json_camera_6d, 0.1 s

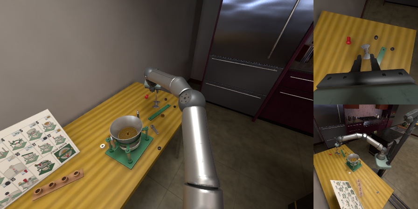R -13 -99 989, 11 36 93, 97 15 -17, 26. Base. Camera 702, 0 -78 -62
{"arm": {"position": [-0.013, -0.099, 0.989], "rotation": [0.201, -0.922, 0.330, 0.974, 0.152, -0.169], "gripper": 0.026}, "base": [0.000, 0.000, 0.000]}

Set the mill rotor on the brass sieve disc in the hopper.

{"arm": {"position": [-0.012, -0.083, 1.011], "rotation": [0.175, -0.932, 0.318, 0.979, 0.130, -0.159], "gripper": 0.026}, "base": [0.000, 0.000, 0.000]}
